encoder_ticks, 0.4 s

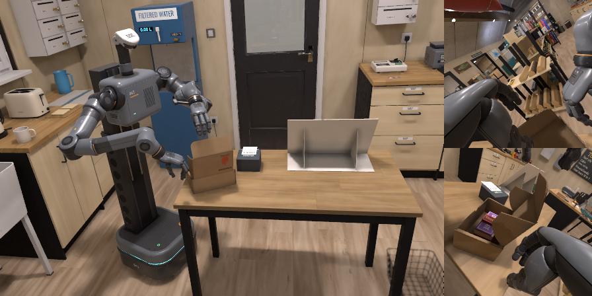R joints 15 66 -18 117 75 -61 -1, 541 -255 943, -6 8 -99, 78 62 0, 24, tips 17 27 124, 25 67 125, 6 67 125, -14 67 121. L joints 53 18 -43 106 27 -71 33, 594 -124 1107, 27 -22 -94, -72 60 -35, 61, tips 17 -8 124, 27 -86 125, 6 -85 124, -16 -86 121. Torso joints 676. Base. Camera 1503 -1241 1725, -52 73 -44, 83 54 -8
2221,2796,1840,3375,2902,1354,2031,24,17,27,124,25,67,125,6,67,125,-14,67,121,2645,2256,1563,3257,2353,1237,2418,61,17,-8,124,27,-86,125,6,-85,124,-16,-86,121,676,0,0,2048

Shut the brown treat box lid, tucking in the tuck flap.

2231,2790,1832,3368,2902,1353,2026,23,17,27,124,25,66,125,6,67,125,-14,67,121,2647,2244,1551,3223,2346,1261,2414,62,17,-8,124,27,-86,125,6,-85,124,-16,-86,121,676,0,0,2048
